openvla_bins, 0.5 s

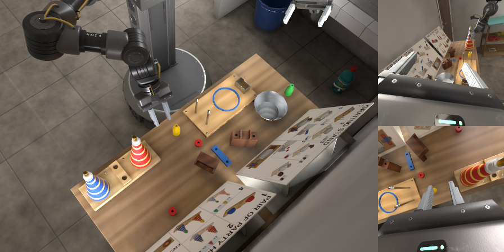R -90 -23 1136, 24 76 60, -84 47 -26, 37. L 383 -354 1131, -49 83 -26, -77 -26 59, 110. Camera 1190, 3 -44 -90

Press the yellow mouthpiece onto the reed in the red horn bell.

154 129 192 127 124 119 86 128 128 128 128 128 128 255
